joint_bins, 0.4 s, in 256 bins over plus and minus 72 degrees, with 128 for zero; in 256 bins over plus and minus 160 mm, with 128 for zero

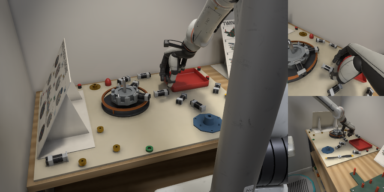R joints 14 24 105 39 25 -51, 706 -62 89, 1 20 -98, 100 -6 0, 39, tips 22 36 176, 34 97 178, 9 97 178, -14 57 94, -30 56 85. Torso joints 508. Base. Camera -245 325 628, 82 -24 -52, -29 -96 -2

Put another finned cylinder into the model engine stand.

125 135 128 141 121 119 74 128 128 128 128 128 128 128 128 128 128 128 128 128 128 128 128 128 128 128
